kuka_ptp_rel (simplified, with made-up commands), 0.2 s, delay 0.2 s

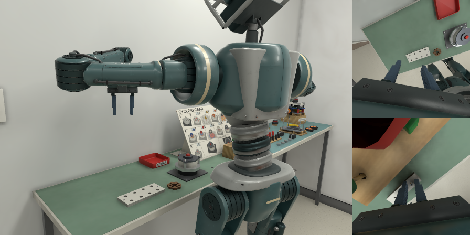R joints 69 68 -109 96 -104 54 -128, 378 -387 30, -1 0 -100, -30 -95 0, 19. L joints 87 80 -75 126 97 -100 27, 341 331 325, 0 0 -100, -34 -94 0, 52. Torso joints 501. Base. Camera -599 629 503, 85 -48 -20, -49 -87 2

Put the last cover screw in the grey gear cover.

R: PTP_REL {A1 -0.02, A2 -0.02, A3 0.01, A4 -0.05, A5 0.02, A6 -0.02, A7 -0.04}
R: GRIP(0.0)
